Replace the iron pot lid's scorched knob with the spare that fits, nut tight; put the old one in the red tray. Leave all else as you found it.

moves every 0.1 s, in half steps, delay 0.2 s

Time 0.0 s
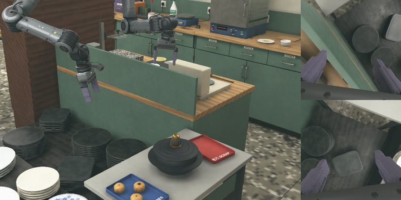C523 R436664649524597500480505402094e350577667 L521646725490599489401490492094e472610800

hold
B502497499
B506490497
B511479493
B517469489
B522460487
B526454485
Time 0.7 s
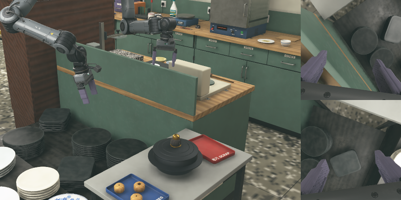C523 R433664642524597500479505402094e347577662 L519646717490599489401490494094e471610794

B529448483
B530445482
B531444481
B530445481
B529447482
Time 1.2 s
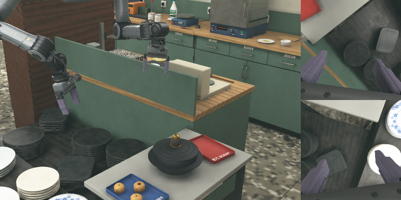C523 R415664611524597498472505404094e333577638 L506646680490599490401490500094e464610762

B527451484
B523458486
B519466489
B514475492
B508485495
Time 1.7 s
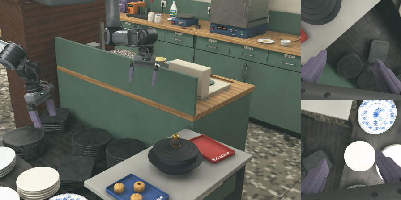C523 R397664581524597497466505406094e315577613 L492646644489599490401490506094e455610728

hold
hold
hold
hold
hold
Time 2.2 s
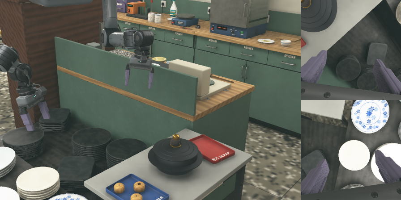C523 R393664576524597496465505406094e310577607 L489646638489599491401490507094e452610720

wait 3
R500500500 L502498498500504498500
L506496494498508496500
L511494489496512494500
L513494485495518490500
L516490479493524486500
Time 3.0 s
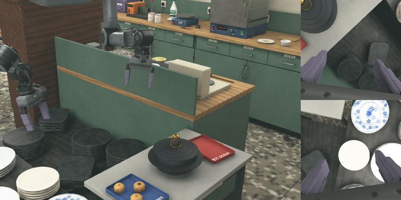C523 R393664576524597496465505406094e310577607 L489646637490599490401491511094e452609720

L520488474493530484500
L522484470493534482500
L526480468491538481500
L527478464490544477500
L529476458492550475500
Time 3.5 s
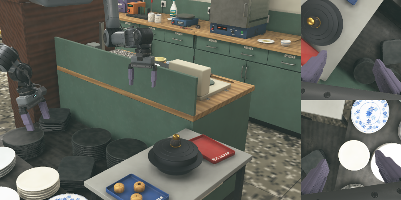C523 R393664576524597496465505406094e310577607 L494643631500599485406505535094e456609718

L529470454492554471500
L528466450492558467500
L528462448493562464500
L528458444495566460500
L526454440495568458500
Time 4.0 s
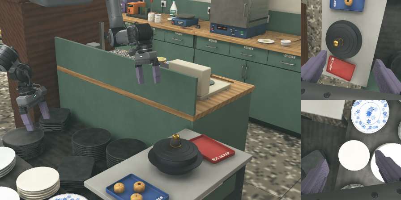C523 R393664576524597496465505406094e310577607 L502635619516595474439530573094e462607715

L522452438497570454500e535488485
L517448437500574450500e533486486
L512446439502576446500e537484487
L510444439504578442500e541482489
L504446440506578439500e541480487
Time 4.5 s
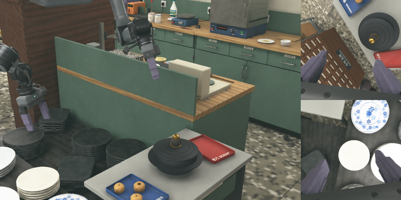C523 R393664576524597496465505406094e310577607 L509622603531584455513543589094e473604711

L498444440507580435500e541478487
L494444442509580433500e541476487
L490448447509578431500e541474487
L482450451509578427500e541472489
L479456455511578425500e541472491
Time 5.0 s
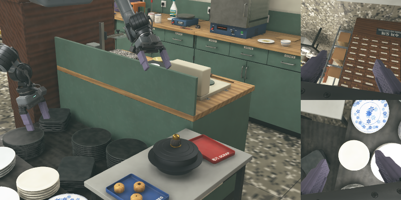C523 R393664576524597496465505406094e310577607 L509607586535567435586505551094e485598708

L477460462512578423500e541468489
L474464468510578421500e541468491
L474470474510576421500e542466493
L473478482510574421500e540464493
L471480486508574421500e540462493
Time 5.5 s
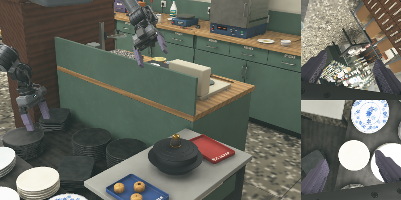C523 R393664576524597496465505406094e310577607 L504595574523553418576438480094e496589705

L471486492508574421500e540458493
L470492496506574421500e538456493
L468496500506574423500e535454491
L466502506506574423500
L465504509505574425500
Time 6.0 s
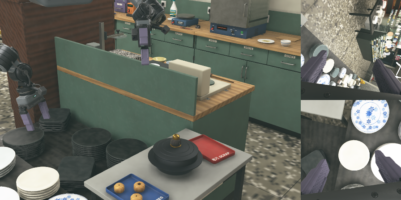C523 R393664576524597496465505406094e310577607 L495590571502551414486415449094e507578703

L465512513507576425500
L465518517509576427500e528426474
L473520518509572433500e526418474
L489522521510564439500e520420474
L504524524510558443500e514424475
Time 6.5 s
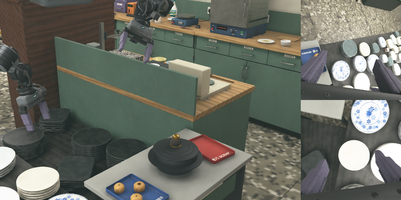C523 R393664576524597496465505406094e310577607 L485593573483563424410459486094e516562698

L518524529512552447500e511428479
L532520530514548451500e509426485
L545516533515544455500e507424487
L555510534515540459500e506432494
L561506536515536463500e501440492
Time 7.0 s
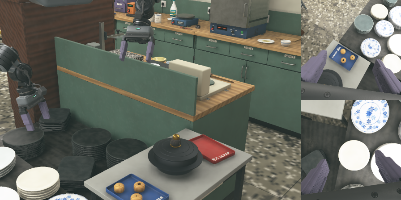C523 R393664576524597496465505406094e310577607 L488599580485580441408509537094e520541692

Re502494500 L565500535515532465500e500440496
L569496535516528469500e500440500
L567494537516524473500e498448500
L565486533516522475500e496452500
L562484532514520477500e496454502
